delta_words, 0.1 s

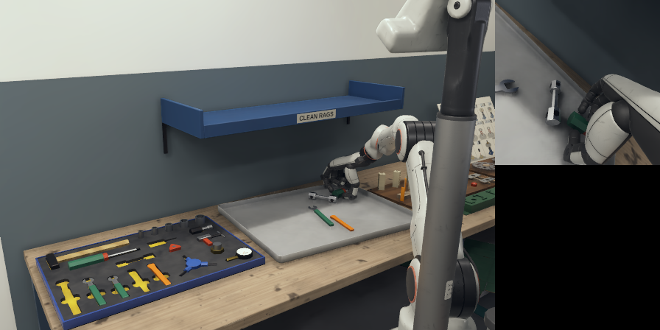R 330 605 1599, -9 99 10, -66 -13 74, 23, tips 24 35 155, 24 98 157, 9 62 106, -14 57 94, -30 55 85. Base. Camera 1436, 0 29 96, 100 1 0

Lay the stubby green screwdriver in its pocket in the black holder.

R left 1 up 1 near 1 close 1t500500501i500500500m500500499r500501500l500500500 B500500500
